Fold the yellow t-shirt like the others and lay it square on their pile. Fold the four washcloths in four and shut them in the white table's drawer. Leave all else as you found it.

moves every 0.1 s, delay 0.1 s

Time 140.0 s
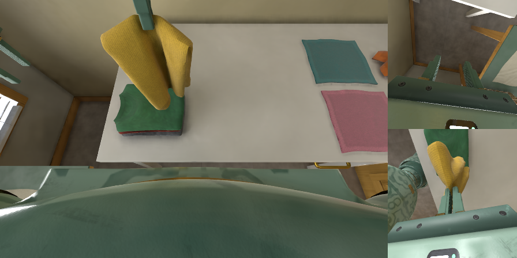C568 R482543318499600499496501600004e553495301 L384580322500600500500500400051e367532253 E500569

R490498499499516502500
R489498498499516502500
R490498499499516502500
R490498499499516503500
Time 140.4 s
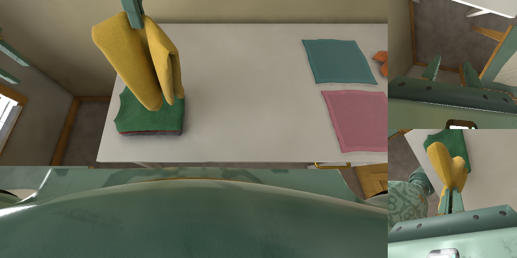C568 R478543317496600498520503598004e549496301 L384580322500600500500500400051e367532253 E500569

R489499498499516503500
R489499498499516502500
R489498499499516502500
R489498499500516502500
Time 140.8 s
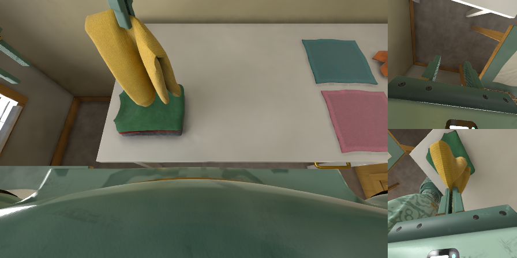C568 R473542317492600498542506591004e547497301 L384580322500600500500500400051e367532253 E500569

R489499499500516502500
R489499499499517502500
R489498499499516503500
R489498499499516503500
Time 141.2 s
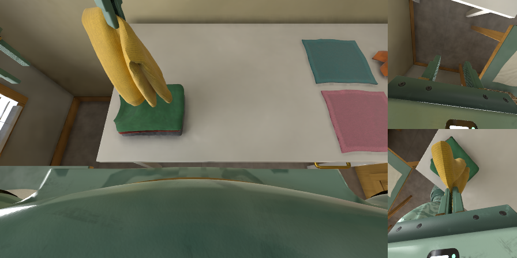C568 R468542317489599499563508577004e544498301 L384580322500600500500500400051e367532253 E500569

R490499498499516502500
R489500498498516502500
R488499498498516503500
R488499499497516503500
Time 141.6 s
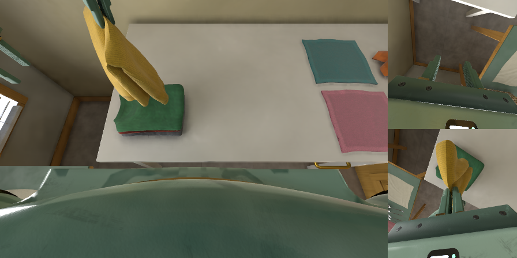C568 R463542316485599499579512560004e541499301 L384580322500600500500500400051e367532253 E500569

R489499498497516503500
R489499498497516503500
R489499498497516503500
R488499498497515503500
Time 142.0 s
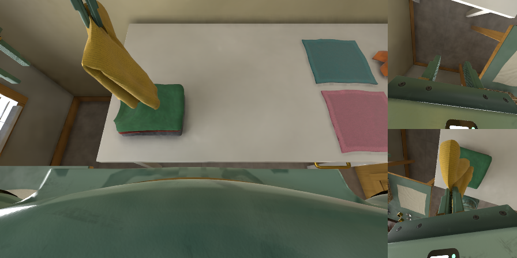C568 R458542316481598499590518539004e538501300 L384580322500600500500500400051e367532253 E500569

R488499498497515503500
R488500498497516503500
R488500499497516503500
R489499499497515503500
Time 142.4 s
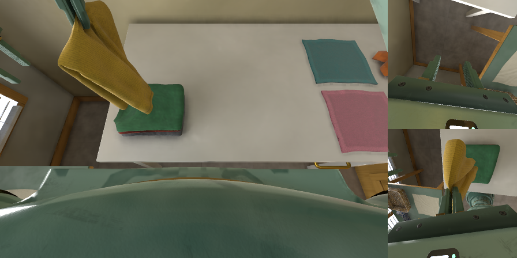C568 R453542315476597499596523516004e535502300 L384580322500600500500500400051e367532253 E500569

R491499498498512502500
R494499498498508501500
R497499499499504501500
hold
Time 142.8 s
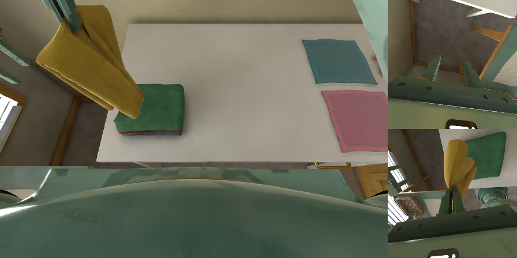C568 R449542315474597499597526501004e533503299 L384580322500600500500500400051e367532253 E500569

hold
hold
hold
hold
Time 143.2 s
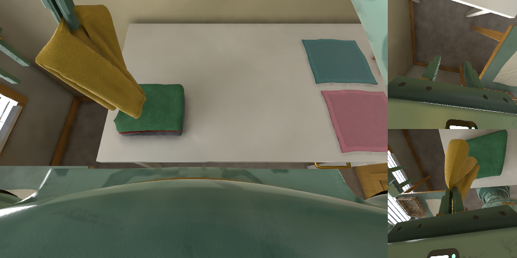C568 R449542315474596500596526500004e533503299 L384580322500600500500500400051e367532253 E500569

R500500499
hold
hold
hold
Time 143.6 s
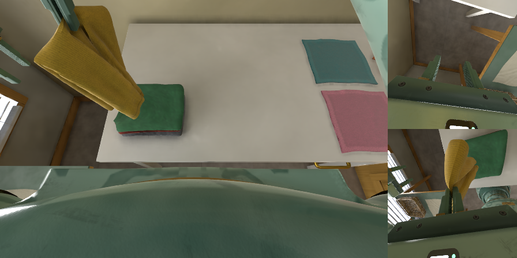C568 R449542315474596500596526500004e533503299 L384580322500600500500500400051e367532253 E500569

hold
hold
hold
hold
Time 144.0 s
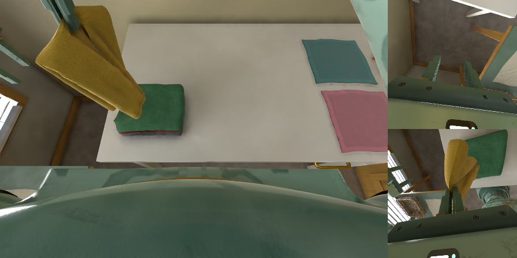C568 R449542315474596500596526500004e533503299 L384580322500600500500500400051e367532253 E500569

hold
hold
hold
hold
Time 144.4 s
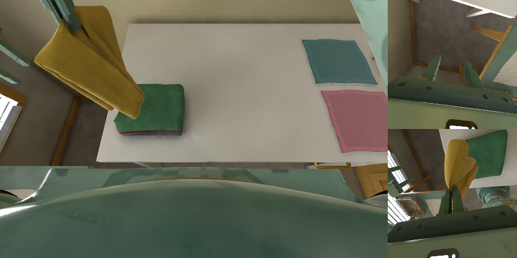C568 R449542315474596500596526500004e533503299 L384580322500600500500500400051e367532253 E500569

hold
hold
hold
hold
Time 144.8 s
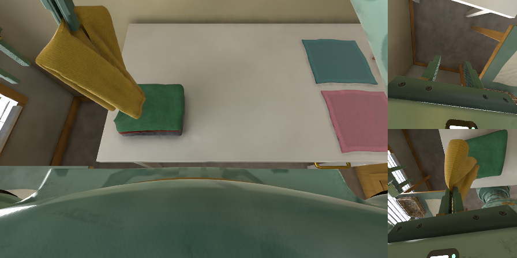C568 R449542315474596500596526500004e533503299 L384580322500600500500500400051e367532253 E500569

hold
hold
hold
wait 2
B503492497
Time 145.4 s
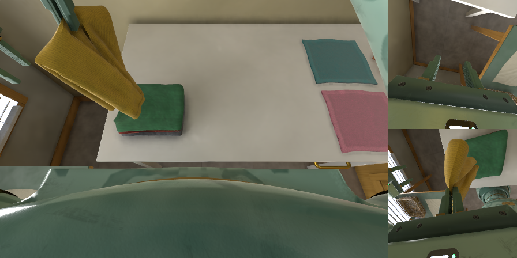C568 R449542315474596500596526500004e533503299 L384580322500600500500500400051e367532253 E500569

B508479493
B513466488
B518455484
B521448481
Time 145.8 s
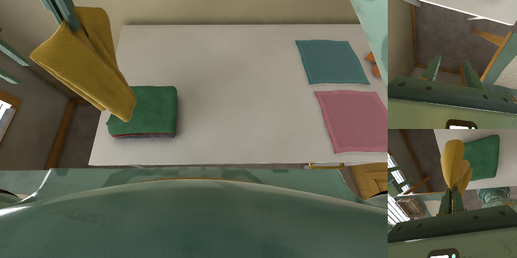C568 R449542315474597500597526500004e537503300 L384580322500600500500500400051e370532255 E500569

R501499499 B522444480
B521444480
B520448482
B517457485
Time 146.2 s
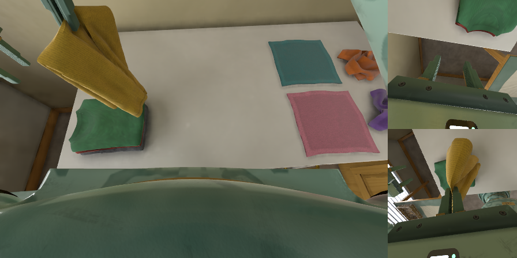C568 R449542315474596500596526500004e536503300 L383580322500600500499500400051e370532255 E500569

B513467488
B508480493
hold
hold
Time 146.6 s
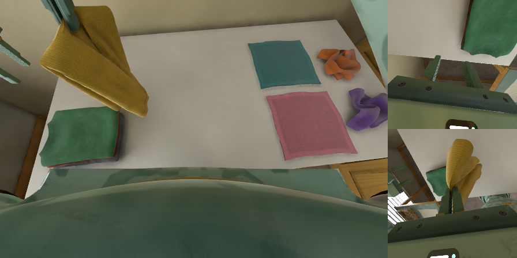C568 R449542315473596500596527500004e532503299 L383579322499600500500500400051e366532253 E500569

hold
hold
R503499501500501500500
R501499500
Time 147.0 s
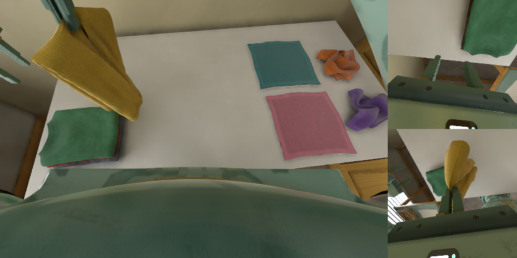C568 R449542315474596500596526500004e533503299 L383580322500600500500500400051e367532253 E500569

hold
hold
hold
hold
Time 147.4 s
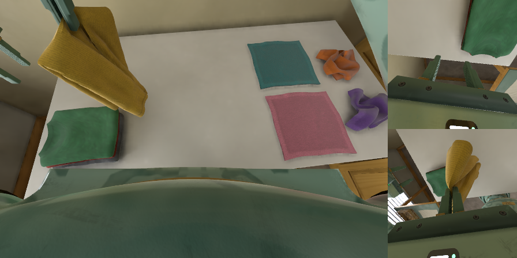C568 R449542315474597500597526500004e533503299 L384580322500600500500500400051e367532253 E500569

hold
hold
hold
hold
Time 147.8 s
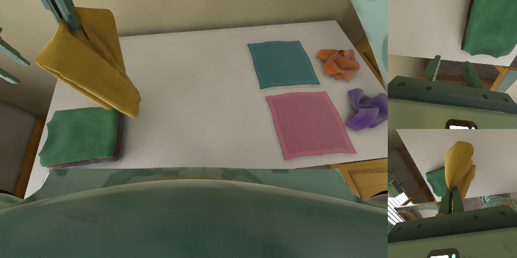C568 R449542315474597500597526500004e533503299 L384580322500600500500500400051e367532253 E500569

hold
hold
hold
hold
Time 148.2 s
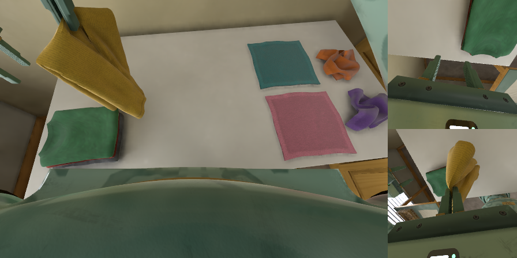C568 R449542315474597500597526500004e533503299 L384580322500600500500500400051e367532253 E500569

hold
hold
hold
hold
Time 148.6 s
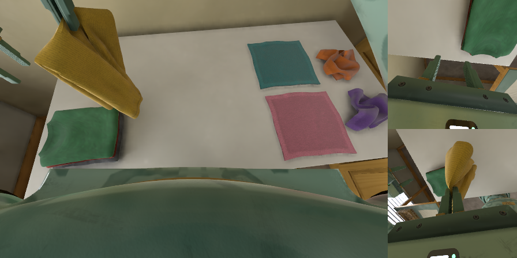C568 R449542315474597500597526500004e533503299 L384580322500600500500500400051e367532253 E500569

hold
hold
hold
hold
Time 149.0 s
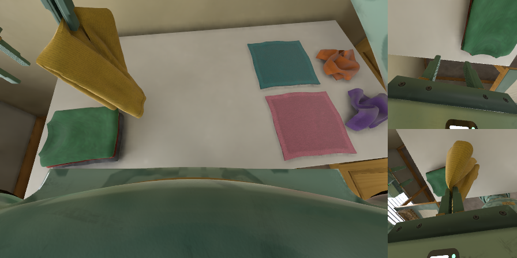C568 R449542315474597500597526500004e533503299 L384580322500600500500500400051e367532253 E500569

hold
hold
hold
hold
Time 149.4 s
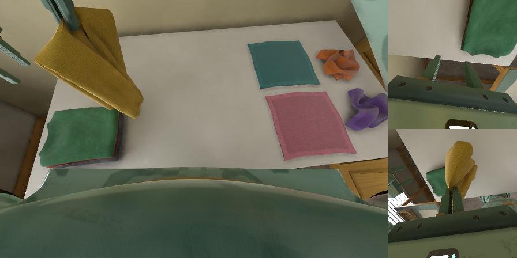C568 R449542315474597500597526500004e533503299 L384580322500600500500500400051e367532253 E500569

hold
hold
hold
hold
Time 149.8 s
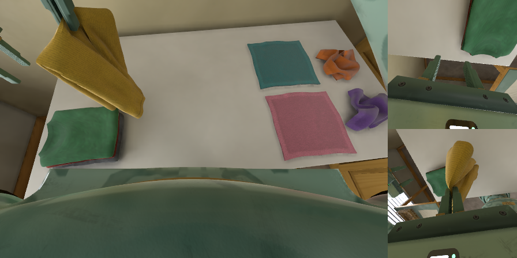C568 R449542315474597500597526500004e533503299 L384580322500600500500500400051e367532253 E500569

hold
hold
hold
hold
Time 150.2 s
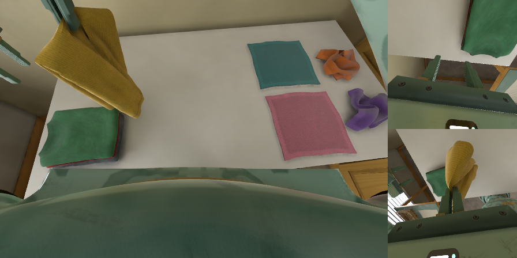C568 R449542315474597500597526500004e533503299 L384580322500600500500500400051e367532253 E500569

hold
hold
R503504500500499500500
R507508501500498500500
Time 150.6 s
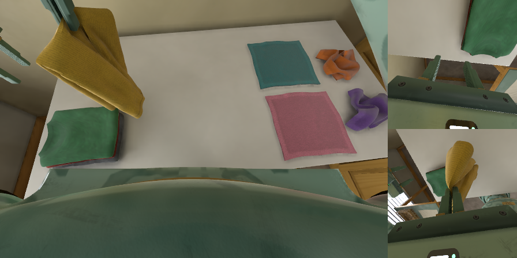C568 R449542315474597500597526500004e533503300 L384580322500600500500500400051e367532253 E500569

R510513503500496500500
R513516504500495500500
R514517503500495500500
R514517502500496500500
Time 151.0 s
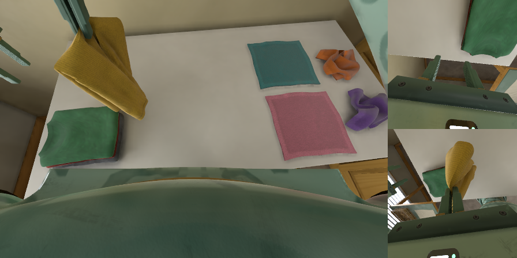C568 R454548316474597499596526506004e539507303 L384580322500600500500500400051e367532253 E500569

R514517502500496500500
R515517501500497501500
R515516501499499502500
R515516501499500502500
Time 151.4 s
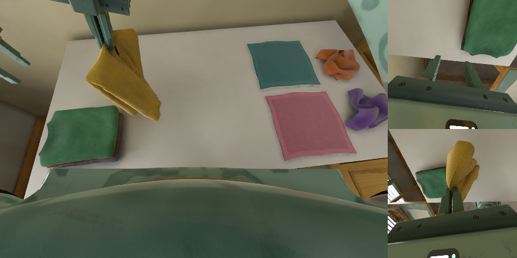C568 R460556317473596497596527511004e547512307 L384580322500600500500500400051e367532253 E500569

R515516501500500502500
R515516501500500503500
R516515501
R517513501499500503500
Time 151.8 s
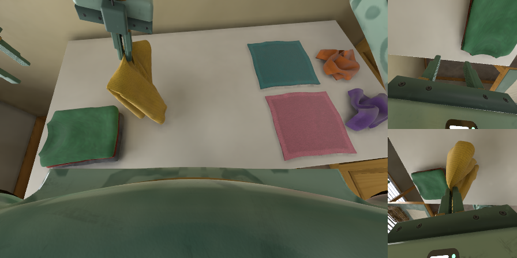C568 R466563318469595497595531511004e555517310 L384580322500600500500500400051e367532253 E500569

R518512501499500503500
R518512501500500503500
R518512501500500502500
R518511501499500502500
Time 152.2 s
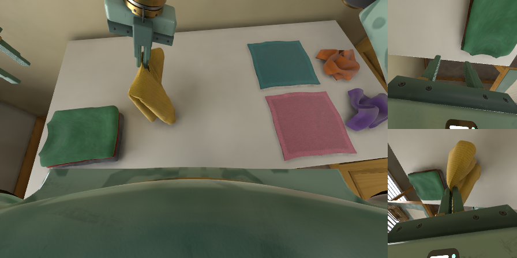C568 R473569319465594497593535511004e565522311 L383580322500600500500500400051e367532253 E500569

R519511501499500503500
R520510501500500503500
R520509502500500502500
R519509502500500502500
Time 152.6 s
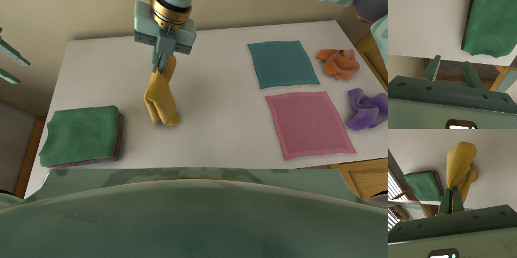C568 R482573320462592496592538510004e575527311 L383580322500600500500500400051e367532253 E500569

R515507501499500502500
R511504500
R506501500500500501500
R502500500
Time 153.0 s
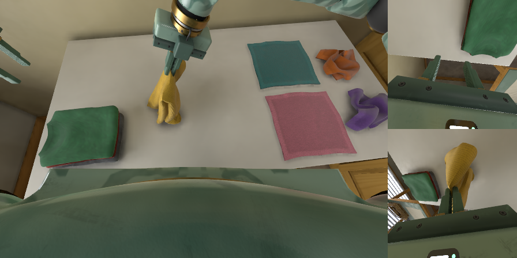C568 R487576320460591495591540510004e581529310 L383580322500600500500500400051e367532253 E500569

hold
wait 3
R501499500
hold
hold
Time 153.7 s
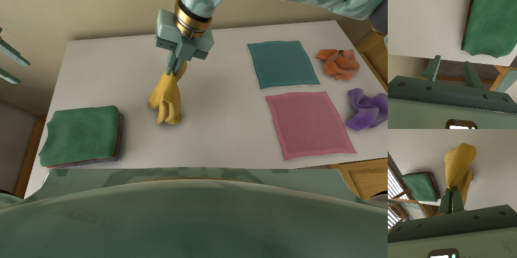C568 R488576321459591496591541510004e581529310 L384580322500600500500500400051e367532253 E500569

R500499500
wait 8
R501492500500501498500 L507496500500500498508
R502484500499503496500 L515492500500499496500
R503477500499505493500 L524487501501499493500
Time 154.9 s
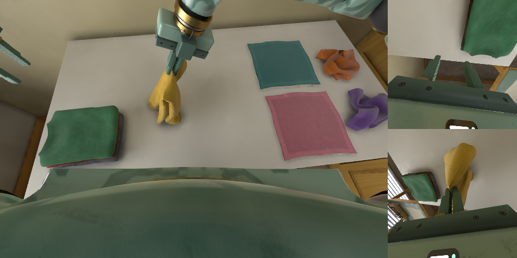C568 R488574321461592496592539509004e580526310 L385579322502600500500500400059e367532254 E500569

R505472501499507491500 L529485502501499491500
R506472501499508490500 L531484502501499490500
R506475501499508490500 L532484501501498490500
R506482501498509492500 L531484501501498490500
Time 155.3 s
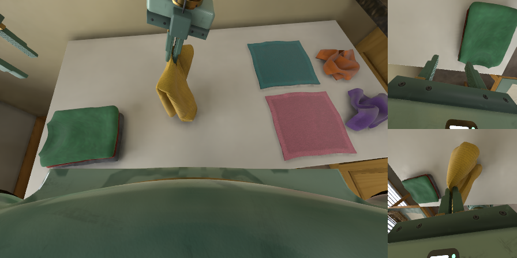C568 R490563321473596498596527498004e575515309 L398573323514599501502501400059e368531256 E500569

R506487501497512495500 L530485501501499491500
R506490501497514497500 L529486501500499492500
R506491502497515499500 L529486501500499492500
R506493502497515500500 L528486501501499491500
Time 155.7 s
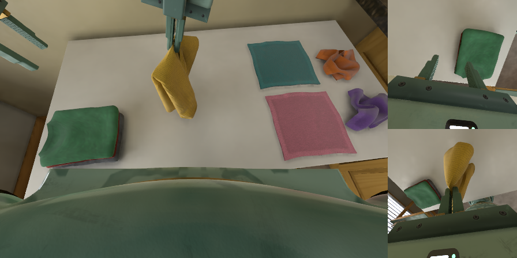C568 R492558322479598498596520480004e575511308 L410566324527596503504502400059e369531259 E500569

R507493502497515499500 L526487500501499492500
R508493502497515499500 L526487500500499492500
R508494502497515500500 L526487500500499492500
R508496502497515500500 L525488500501499492500
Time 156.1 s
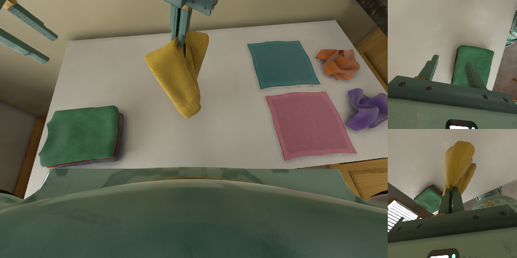C568 R496555323479598498589518458004e577510307 L422561324538593504506502400059e370530262 E500569

R507496502497515499500 L524488500501499492500
R507496502497515499500 L523488500500499492500
R506497502497515500500 L523488500500499492500
R506499502497515500500 L522489500501499492500
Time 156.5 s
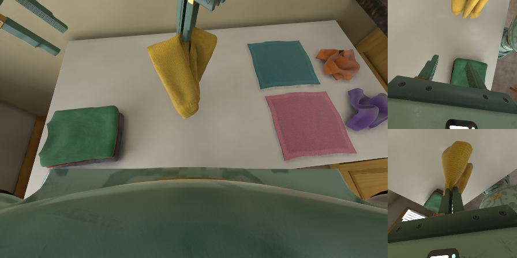C568 R499554324480598498578515439004e580510307 L432556325548588505507502400059e371530264 E500569

R506500501497516500500 L520490499501499492500
R505499501497516499500 L519490499500499492500e501497502
R504499501497515499500 L519490499500500493500
R504499501497515500500 L519490499501500493500
